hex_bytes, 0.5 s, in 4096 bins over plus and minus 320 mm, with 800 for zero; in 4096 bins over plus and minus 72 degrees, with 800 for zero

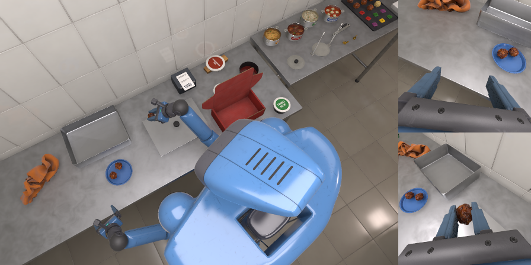R -276 1276 633, -74 66 14, 12 -8 99, 30. L -489 1388 147, -55 64 54, 70 0 72, 94. Base. Camera 1496, -2 92 39, 100 2 0

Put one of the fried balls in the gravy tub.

7BEAEA5ED7277F8895B2A800800800800800800000800800800
